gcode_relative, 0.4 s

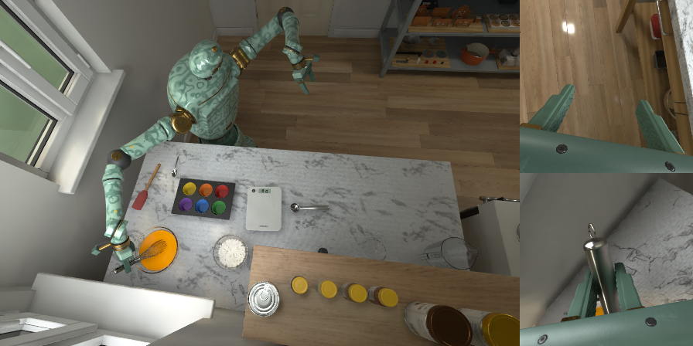R 338 -879 971, 31 -60 -74, -92 2 -40, 22. L 516 303 1048, 48 6 -87, 15 -99 2, 78. Base. Camera 901 -532 2055, -29 27 -92, 81 58 -8

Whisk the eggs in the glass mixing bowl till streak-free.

T1 G91 G1 X14.1 Y-8.3 Z-10.5 A2.8 B-1.7 C5.9 S60.3
